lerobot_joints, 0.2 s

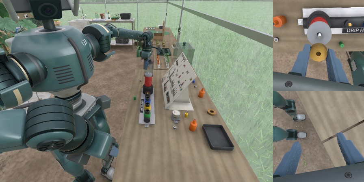R joints 123 59 -121 118 -57 64 -52, 381 -173 303, -6 43 -90, 99 16 1, 66. L joints 93 127 -95 125 -93 88 9, 180 518 225, 1 0 -100, 18 -98 1, 30. Torso joints 496. Base. Camera 579 -326 648, -41 72 -56, 87 49 -1
{"right_j1.pos": 122.8, "right_j2.pos": 59.5, "right_j3.pos": -121.2, "right_j4.pos": 118.1, "right_j5.pos": -56.7, "right_j6.pos": 63.7, "right_j7.pos": -52.5, "right_grip.pos": 60, "left_j1.pos": 92.7, "left_j2.pos": 127.1, "left_j3.pos": -94.9, "left_j4.pos": 125.1, "left_j5.pos": -92.6, "left_j6.pos": 88.4, "left_j7.pos": 8.6, "left_grip.pos": 27, "t1.pos": 495.6, "forward.pos": 0.0, "left.pos": 0.0, "turn_left.pos": 0.0}

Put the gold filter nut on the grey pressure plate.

{"right_j1.pos": 122.8, "right_j2.pos": 59.4, "right_j3.pos": -121.2, "right_j4.pos": 118.0, "right_j5.pos": -56.8, "right_j6.pos": 63.6, "right_j7.pos": -52.5, "right_grip.pos": 60, "left_j1.pos": 92.6, "left_j2.pos": 126.7, "left_j3.pos": -95.1, "left_j4.pos": 125.0, "left_j5.pos": -92.8, "left_j6.pos": 88.2, "left_j7.pos": 8.7, "left_grip.pos": 19, "t1.pos": 495.7, "forward.pos": -0.1, "left.pos": 0.1, "turn_left.pos": 0.0}
